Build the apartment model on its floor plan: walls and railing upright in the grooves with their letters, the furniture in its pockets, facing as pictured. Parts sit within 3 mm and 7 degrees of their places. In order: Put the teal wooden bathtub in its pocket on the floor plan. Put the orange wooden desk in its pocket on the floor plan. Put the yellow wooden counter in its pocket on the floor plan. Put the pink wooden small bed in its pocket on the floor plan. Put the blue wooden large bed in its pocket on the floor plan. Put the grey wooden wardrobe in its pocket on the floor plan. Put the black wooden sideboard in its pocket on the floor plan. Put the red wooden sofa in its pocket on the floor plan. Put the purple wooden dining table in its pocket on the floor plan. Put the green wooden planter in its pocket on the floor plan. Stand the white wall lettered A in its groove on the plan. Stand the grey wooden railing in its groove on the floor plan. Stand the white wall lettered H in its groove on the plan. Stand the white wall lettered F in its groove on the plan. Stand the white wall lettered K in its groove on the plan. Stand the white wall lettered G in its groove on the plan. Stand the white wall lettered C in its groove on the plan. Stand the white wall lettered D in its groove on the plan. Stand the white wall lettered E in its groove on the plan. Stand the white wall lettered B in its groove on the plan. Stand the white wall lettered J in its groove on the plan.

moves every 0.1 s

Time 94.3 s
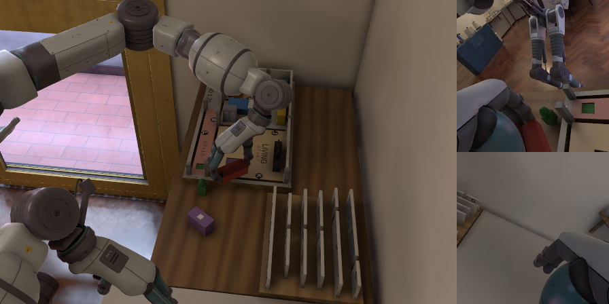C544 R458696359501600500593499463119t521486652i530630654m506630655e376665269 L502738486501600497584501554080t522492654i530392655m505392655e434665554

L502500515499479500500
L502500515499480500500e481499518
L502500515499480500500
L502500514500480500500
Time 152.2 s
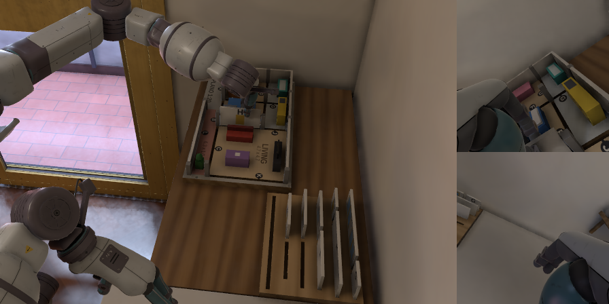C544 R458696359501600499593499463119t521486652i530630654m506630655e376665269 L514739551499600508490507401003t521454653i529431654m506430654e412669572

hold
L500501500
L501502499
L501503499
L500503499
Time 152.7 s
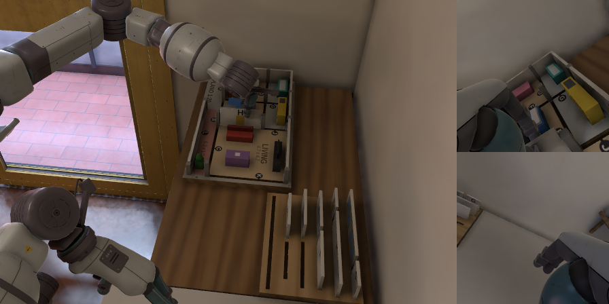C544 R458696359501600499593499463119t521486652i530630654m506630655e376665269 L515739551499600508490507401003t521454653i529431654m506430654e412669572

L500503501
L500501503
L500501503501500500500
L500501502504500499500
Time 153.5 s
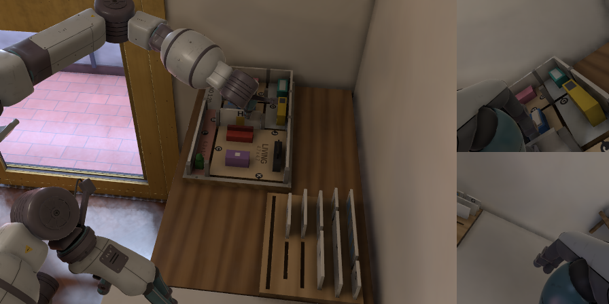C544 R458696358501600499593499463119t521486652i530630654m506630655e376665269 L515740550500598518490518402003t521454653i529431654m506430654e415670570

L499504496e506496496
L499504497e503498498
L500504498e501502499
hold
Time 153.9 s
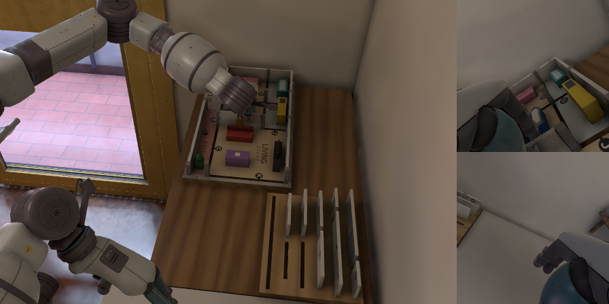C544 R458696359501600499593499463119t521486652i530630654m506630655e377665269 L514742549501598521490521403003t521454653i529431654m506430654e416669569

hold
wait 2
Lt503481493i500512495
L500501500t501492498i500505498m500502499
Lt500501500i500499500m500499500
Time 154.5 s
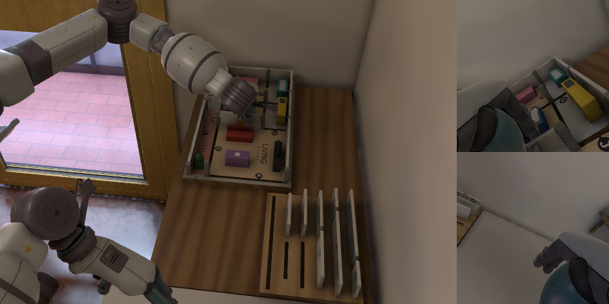C544 R458696359501600499593499463119t521486652i530630654m506630655e376665269 L514742549501598521490521403004t521455653i530431654m506430654e416669569

L500500500
L500499500t500501500m500499500
L500497500i500499500m500499500
L501490498500501500500t500502500i500498500m500498500
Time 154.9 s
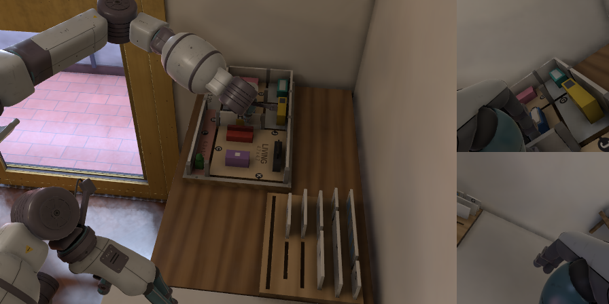C544 R458696359501600499593499463119t521486652i530630654m506630655e376665269 L514741549501598521490521403008t521456653i530429655m506428654e416669569

L502482494500502500500t500501500m500499500
L505475482500506500500t500504500i500496500m500496500
L509473470501510500500i500495500
L513477457501515500500
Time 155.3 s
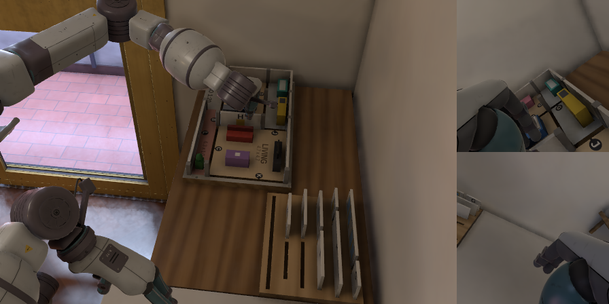C544 R458696359501600499593499463119t521486652i530630654m506630655e376665269 L517732541503598522480522404015t521460653i530424655m506424654e417668569

L516485449501517500500e515493489
L517492445501519499500e519493485
L517496444501519499500e520493484
L516499445501519499500
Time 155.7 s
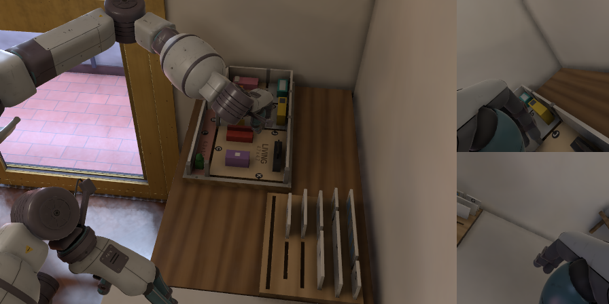C544 R458696358501600499593499463119t521486652i530630654m506630655e377665269 L524728519509597522457524413017t521461653i530423655m506424654e424665563

L516501445501519499500
L517501445501519499500
L516502445500519499500
L517502445500519498500e518497481
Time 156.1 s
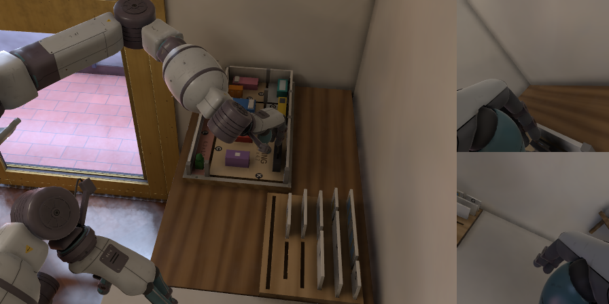C544 R458696359501600499593499463119t521486652i530630654m506630655e377665270 L531729496516597520436526428017t521461653i530423655m506424654e432665555

L516503445500519498500e518496480
L517502445500520498500e518496479
L516503446500519499500
L517502446500519499500
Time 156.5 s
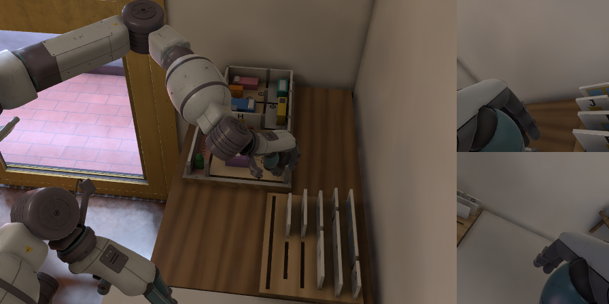C544 R458696358501600499593499463119t521486652i530630654m506630655e376665269 L538729474523596517420528447017t521461653i530423655m506424654e440664547

L517502446500519498500e516499479
L517502446500520498500e516499478
L517501446500520498500e515498478
L517502446499519499500e514502479
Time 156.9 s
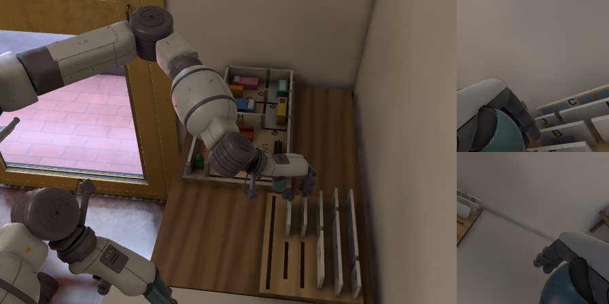C544 R458696358501600499593499463119t521486652i530630654m506630655e377665269 L545730452528595511409530471017t521461653i530423655m506424654e447664537

L518501446499519498500e515501476
L517505447499519498500e515503475
L517503446499519498500e514502475
L516503449499519499500e512503477
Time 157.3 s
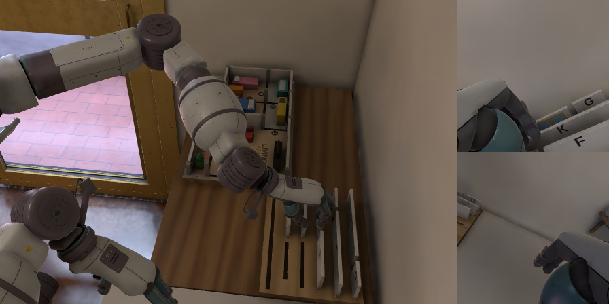C544 R458696359501600499593499463119t521486652i530630654m506630655e377665269 L552731430531595503405532495017t521461653i530423655m506424654e453664527

L515506454499517499500e512504476
L512507466499513498500
L508509478499508499500
L504506490499504499500
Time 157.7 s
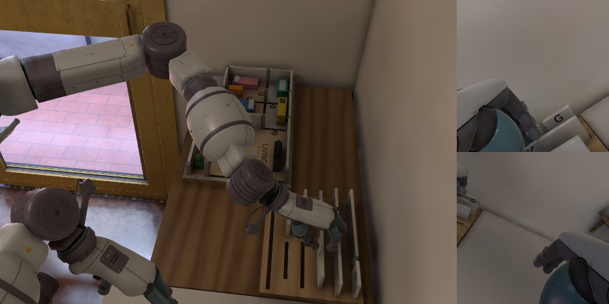C544 R458696358501600499593499463119t521486652i530630654m506630655e377665269 L557733416533595498406533511017t521461653i530423655m506424654e457665519

hold
L500500501
hold
hold
hold
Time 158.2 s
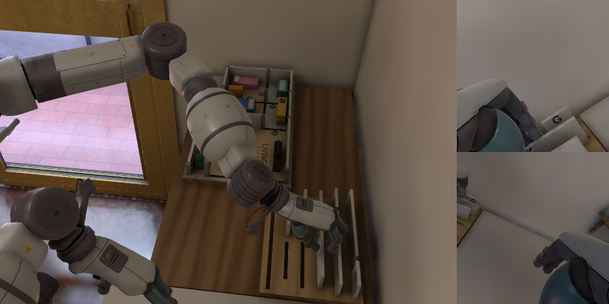C544 R458696359501600499593499463119t521486652i530630654m506630655e377665269 L557733416533594497406533511017t521461653i530423655m506424654e457666519

hold
hold
L500505501
L500511501499500501500
L500518501
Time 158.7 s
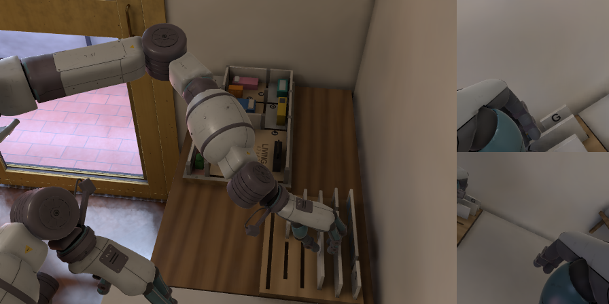C544 R458696358501600499593499463119t521486652i530630654m506630655e377665269 L557736417533594497406533511017t521461653i530423655m506424654e457667519

L500520501t501498500i500502500m499501500e501508498
L500519500t501495500i500505500m499504500e501506497
L500513500i500505500
L500506500t500496500i500506500m500505500
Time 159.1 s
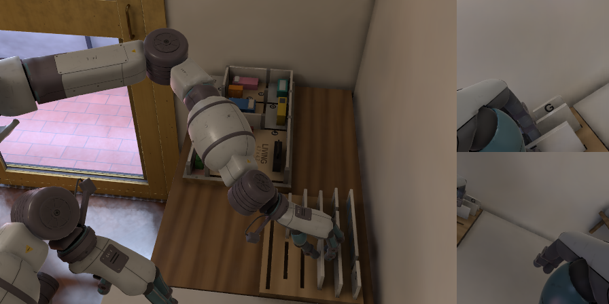C544 R458696358501600499593499463119t521486652i530630654m506630655e376664269 L557742417532595496406532511010t522457653i530427655m505427654e457670518

Lt500496500i500506500m500505500
Lt500501500i500506500m500505500
Lt500496499i500503499m500501500
Lt501487495i500508496m501502498
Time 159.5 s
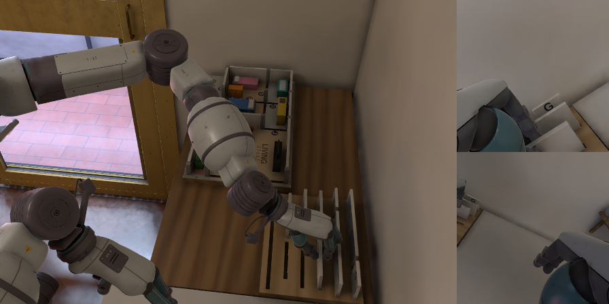C544 R458696359501600499593499463119t521486652i530630654m506630655e376665269 L557743417532595496406533511006t522457653i530431655m505431655e457670518

L500498500t502477492i500512494m501504497
L501492500t502477492i500514494m501506497
L501485500i499515494m500507497
L500480500
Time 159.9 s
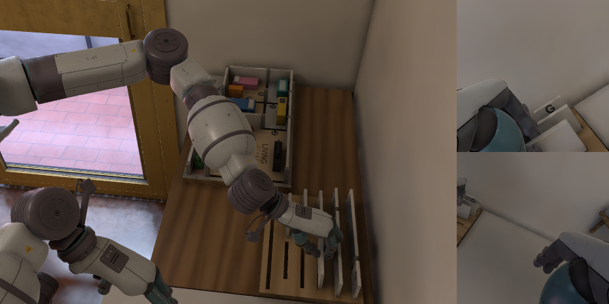C544 R458696359501600499593499463119t521486652i530630654m506630655e376665269 L557740417532595496406532511003t522454653i530431654m506430654e457669519

L500472500t502479492e498485504
L500462501e498480504
L498456508500498500500e496479508
L494460519500494501500e492482515
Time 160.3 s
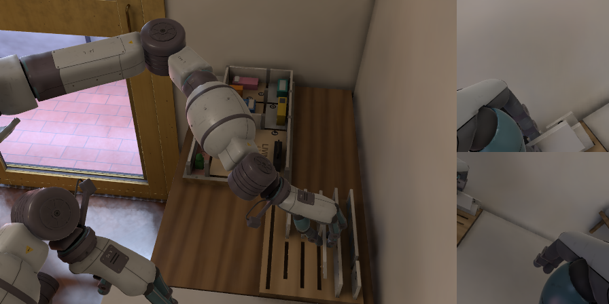C544 R458696358501600500593499463119t521486652i530630654m506630655e377665269 L557727418532595497406533510003t521454653i529431654m506430654e456663521

L492467533500491501500e488484522
L489476545500488501500
L487486553500486502500
L486492555500485502500e482497531
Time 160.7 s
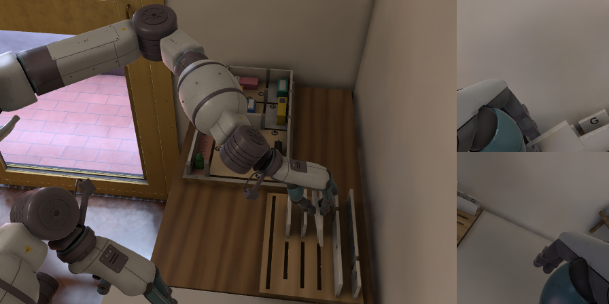C544 R458696359501600500593499463119t521486652i530630654m506630655e376665269 L552716434531595501405531495003t521454653i529431654m506430654e450659531

L486495556500485502500e481496530
L485499556500484501500
L486499556500484501500
L486502556500484502500
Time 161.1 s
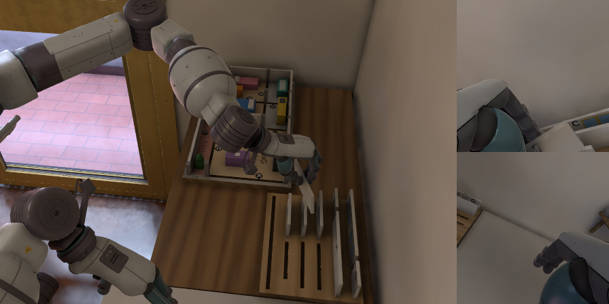C544 R458696358501600500593499463119t521486652i530630654m506630655e376665269 L546715457529595506408530475003t521454653i529431654m506430654e442659543

L487501557500485502500e480502526
L486501557500484502500e479501526
L486501557500484501500e479502524
L486502556499484501500e478504524
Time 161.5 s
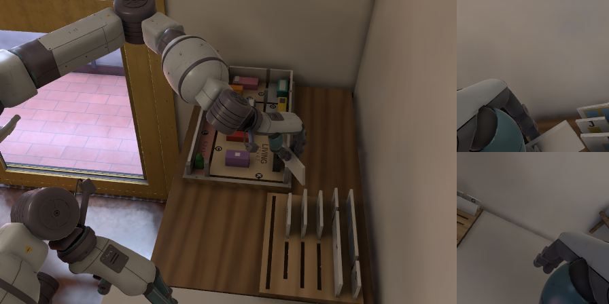C544 R458696359501600500593499463119t521486652i530630654m506630655e376665269 L540716480525596511415528456003t521454653i529431654m506430654e433660554

L486502556499485502500e478504523
L486502557499485502500e478505522
L486501557500484501500e478505520
L486500557500484501500e478504519
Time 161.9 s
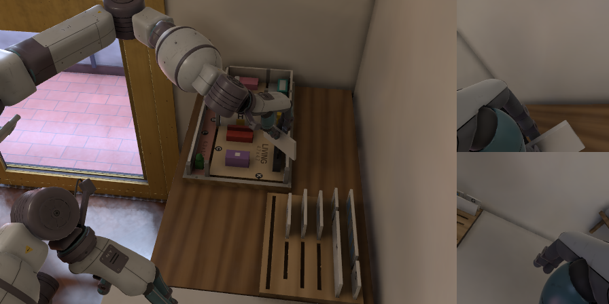C544 R458696359501600500593499463119t521486652i530630654m506630655e376665269 L534716503521597514426525438003t521454653i529431654m506430654e424662563

L487500556499485501500e478504519
L487501556499485501500e478504517
L486502556499484501500
L486501556499484501500
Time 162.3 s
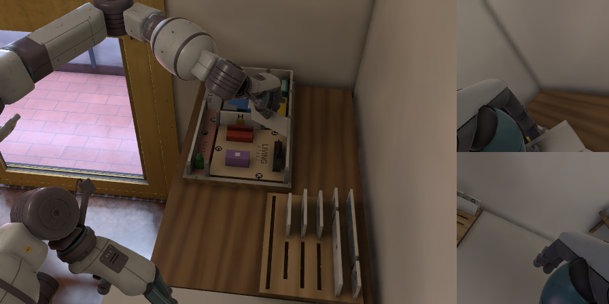C544 R458696359501600500593499463119t521486652i530630654m506630655e376665269 L528717525517597516440523423003t521454653i529431654m506430654e414664570

L486501557499485501500
L486500557500485501500
L486501556500485501500
L486501556499485501500
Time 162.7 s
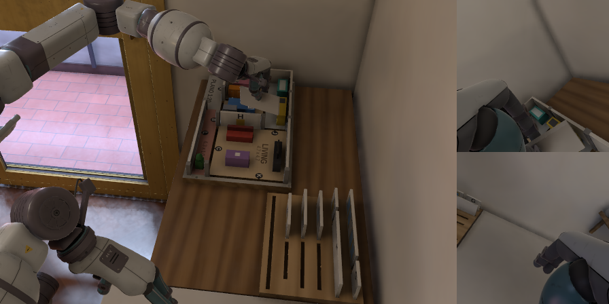C544 R458696359501600500593499463119t521486652i530630654m506630655e376665269 L522717548512598517457521412003t521454653i529431654m506430654e406666576

L486501556499485500500
L486502557499484500500
L487503555499485500500
L487504552499486500500
